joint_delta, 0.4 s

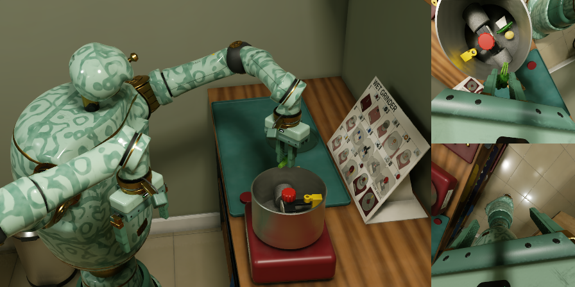R joints 161 55 -122 132 163 -105 116, 312 -229 327, 1 0 -100, -29 -96 0, 110. L joints 116 32 -96 87 145 -117 -21, 523 167 270, -1 0 -100, -91 41 1, 25. Torso joints 321. Base. Camera 767 -914 1091, -31 76 -57, 94 34 -6

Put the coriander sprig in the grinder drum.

R501500500500501499500500 L465426561506497470289498 B500500500
